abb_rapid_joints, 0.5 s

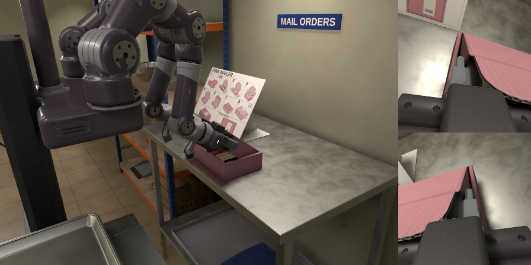R joints -21 44 62 91 15 -75 14, 448 -104 129, 86 5 -51, -2 -99 -14, 4. L joints -22 54 46 102 17 -80 16, 446 103 127, 86 -4 -51, 4 -99 13, 3. Torso joints 943. Base. Camera -108 -891 560, 44 81 -37, 87 -49 -4
T_ROB_R: MoveAbsJ [-20.6,44.2,61.7,90.9,15.2,-75.2,14.3], vmax, fine, tool0;
T_ROB_R: g_MoveTo 3.9;
T_ROB_L: MoveAbsJ [-21.9,54.5,45.9,102.0,16.9,-80.4,16.1], vmax, fine, tool0;
T_ROB_L: g_MoveTo 3.3;
Set_torso [943.4];
Set_base [0.0,0.0,0.0];

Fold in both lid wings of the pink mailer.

T_ROB_R: MoveAbsJ [-22.5,64.4,66.0,71.4,17.4,-95.8,15.7], vmax, fine, tool0;
T_ROB_R: g_MoveTo 5.6;
T_ROB_L: MoveAbsJ [-24.6,72.7,50.4,84.2,20.7,-100.7,18.5], vmax, fine, tool0;
T_ROB_L: g_MoveTo 5.3;
